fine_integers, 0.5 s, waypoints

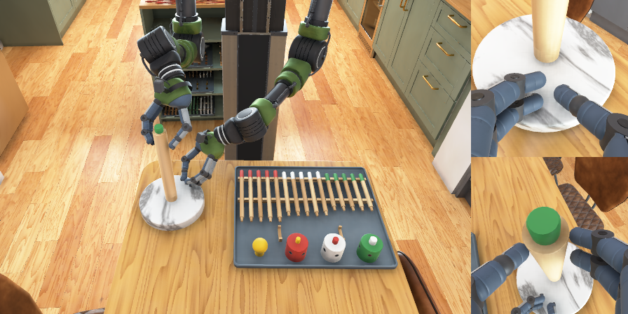R 587 -227 1187, 71 -20 -68, -27 -96 1, 37, tips 0 -28 145, 12 26 146, -12 27 147. L 538 -187 1000, 63 -54 -56, -66 -75 -1, 8, tips 0 13 145, 12 -12 147, -12 -13 147. Base. Camera 1237 -34 1762, -72 -2 -69, -3 100 0
58705,-22667,118673,27489,-3693,12006,3715,0,-2780,14501,1151,2635,14629,-1152,2654,14656,53750,-18724,100037,23545,-8951,12626,792,0,1282,14525,1152,-1184,14680,-1152,-1257,14659,0,0,0

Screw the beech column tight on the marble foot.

58917,-23061,118873,29719,7020,13291,3762,0,-2786,14497,1152,2695,14628,-1152,2714,14654,53745,-18503,98450,23715,-8931,12293,1673,0,1355,14593,1152,-1187,14704,-1151,-3027,15250,24,-48,-4
